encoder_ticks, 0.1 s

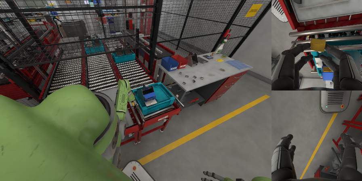R joints 19 -34 56 95 109 161 0, 355 -291 198, 0 0 -100, 0 100 0, 126, tips 18 -74 147, 18 74 147, -18 74 147, -18 -74 147. L joints 40 -16 65 59 149 133 -28, 447 405 196, 21 -22 -95, 56 82 -6, 32, tips 18 23 146, 18 -25 146, -18 -18 145, -18 17 145. Torso joints 838. Base. Head 43 46. Camera 91 56 887, 51 48 -72, 68 -73 0
2264,1661,2683,3133,3288,3874,2047,126,18,-74,147,18,74,147,-18,74,147,-18,-74,147,2503,1869,2783,2714,3748,3560,1733,32,18,23,146,18,-25,146,-18,-18,145,-18,17,145,838,0,0,2048,2537,2569

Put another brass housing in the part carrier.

2265,1661,2683,3133,3288,3875,2047,126,18,-74,147,18,74,147,-18,74,147,-18,-74,147,2453,1941,2766,2691,3744,3569,1818,17,18,20,146,18,-19,145,-18,-18,144,-18,18,145,838,0,0,2048,2537,2569
